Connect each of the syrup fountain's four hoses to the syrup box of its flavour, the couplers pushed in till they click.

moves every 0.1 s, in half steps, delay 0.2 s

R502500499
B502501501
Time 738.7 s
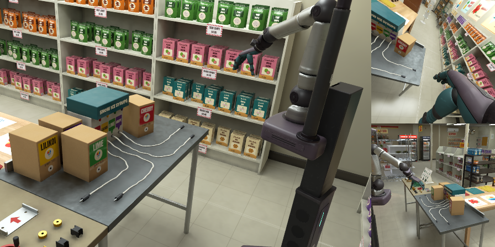C524 R585608676500600500429500571096t515488623i521606624m504606625r487607622l472604602e636520584

B508505504
B516510507
R496500501 B524515511
B531520515
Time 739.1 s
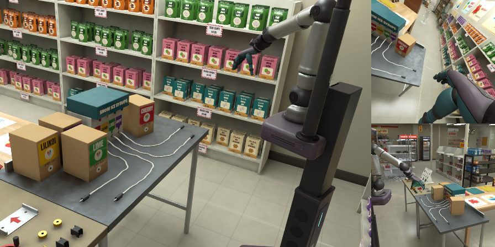C524 R581608676500600500428500570096t515488623i521606624m504606625r487607622l472604602e632520585

B537525518
B543528520
B548531522
B552534524
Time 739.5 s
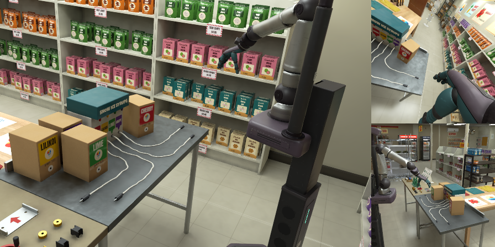C524 R557608676500600500425500566096t515488623i521606624m504606625r487607622l472604602e613520588

B554536526
B556537527
B557538528
B557538528
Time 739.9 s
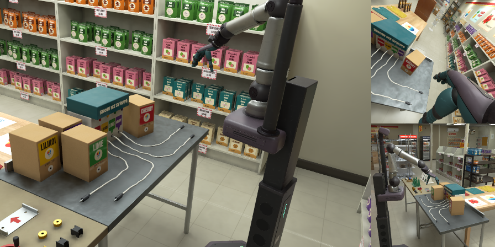C524 R526608675500600500421500561096t515488623i521606624m504606625r487607622l472604602e592520590

B556537527
B554535525
B551533524
B546530522
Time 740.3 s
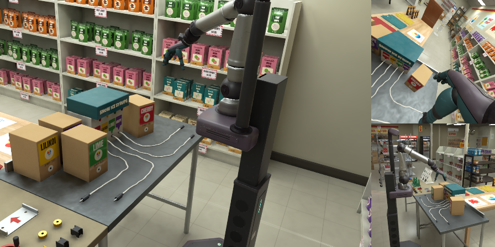C524 R484608669500600500415500553096t515488623i521606624m504606625r487607622l472604602e554520591

B541527520
B535523517
B529519514
B521514510
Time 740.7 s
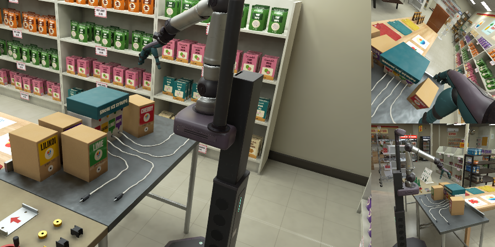C524 R459608664500600500412500548096t515488623i521606624m504606625r487607622l472604602e537520590

B514509507
hold
hold
hold
